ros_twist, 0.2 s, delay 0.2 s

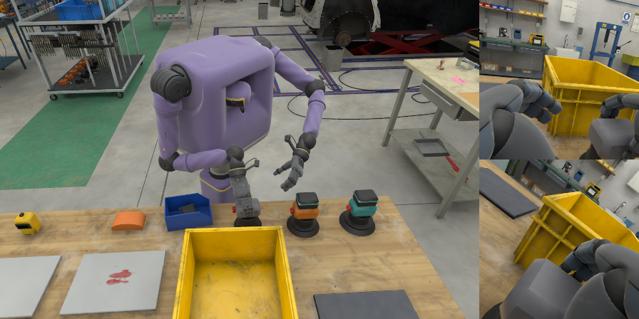R 395 -242 1007, 20 -3 -98, 72 -68 17, 60, tips 17 4 106, 26 79 106, 7 79 106. L 432 -93 1064, -37 -70 -62, -81 56 -15, 83, tips 17 11 104, 26 -92 107, 7 -92 107. Camera 908 -836 1828, -54 58 -61, 74 67 -1

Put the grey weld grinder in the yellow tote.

right_twist: {linear: {x: 0.035, y: -0.054, z: 0.202}, angular: {x: 0.01, y: 0.01, z: -0.30}}
right_gripper: {position: 0.045}
right_thumb: {thumb_x: 0.000, thumb_y: 0.000, thumb_z: 0.000}
right_index: {index_x: 0.000, index_y: 0.000, index_z: 0.000}
right_middle: {middle_x: 0.000, middle_y: 0.000, middle_z: 0.000}
left_twist: {linear: {x: -0.001, y: 0.001, z: 0.001}, angular: {x: 0.00, y: 0.00, z: 0.00}}
left_gripper: {position: 0.083}
left_thumb: {thumb_x: 0.000, thumb_y: 0.000, thumb_z: 0.000}
left_index: {index_x: 0.000, index_y: 0.000, index_z: 0.000}
left_middle: {middle_x: 0.000, middle_y: 0.000, middle_z: 0.000}
